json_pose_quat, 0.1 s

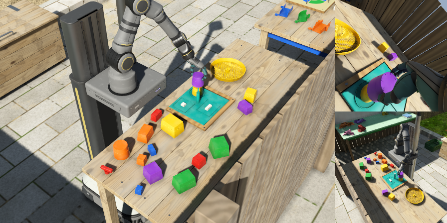R 273 317 124, 0 0 -100, 99 14 0, 50, tips 13 8 105, 18 71 105, 3 70 105. Base. Camera 1118 -963 1335, -46 56 -69, 78 62 -2
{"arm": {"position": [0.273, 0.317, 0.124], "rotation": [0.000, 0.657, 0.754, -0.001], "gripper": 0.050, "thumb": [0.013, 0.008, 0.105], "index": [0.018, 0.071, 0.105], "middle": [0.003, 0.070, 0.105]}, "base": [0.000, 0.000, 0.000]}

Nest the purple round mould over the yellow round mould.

{"arm": {"position": [0.273, 0.316, 0.109], "rotation": [-0.003, 0.657, 0.754, -0.006], "gripper": 0.035, "thumb": [0.014, 0.019, 0.104], "index": [0.018, 0.063, 0.105], "middle": [0.003, 0.066, 0.104]}}
